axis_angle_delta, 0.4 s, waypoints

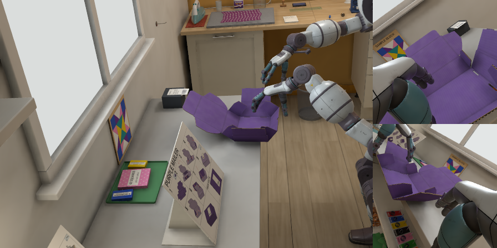R 515 -314 931, 24 20 -95, 72 61 32, 112, tips 24 -8 154, 30 130 153, 6 119 155. L 547 38 941, 18 -3 -98, -97 14 -18, 119, tips 22 14 152, 30 -129 153, 6 -131 154. Base. Camera 580 1923 1941, 17 -86 -48, -98 -13 -11

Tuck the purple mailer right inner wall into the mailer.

right position: 0.0 0.0 0.0; gripper: 11.9; thumb: -0.2 -0.6 -0.2; index: 0.0 0.0 0.0; middle: 0.0 1.1 0.0
left position: -0.1 -0.9 -2.7; rotation: -0.07 -0.89 0.44 1.7; thumb: 0.0 0.0 0.0; index: 0.1 0.0 0.1; middle: -0.1 0.0 0.0
base: 0.0 0.0 0.0
